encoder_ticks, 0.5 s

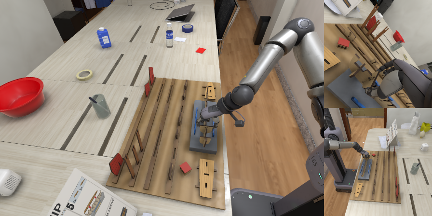R joints 152 56 20 136 -119 -48 83, 430 -171 122, -1 1 -100, 100 0 -1, 31, tips 13 10 104, 12 70 105, 5 38 52, -9 36 46. Torso joints 690. Base. Camera 495 294 711, 17 -66 -73, -98 -20 -5
3777,2688,2281,3601,694,1504,2992,31,13,10,104,12,70,105,5,38,52,-9,36,46,690,0,0,2048

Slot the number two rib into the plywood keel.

3770,2688,2281,3600,687,1505,2997,16,13,22,103,14,58,105,5,38,52,-9,36,46,690,0,0,2048
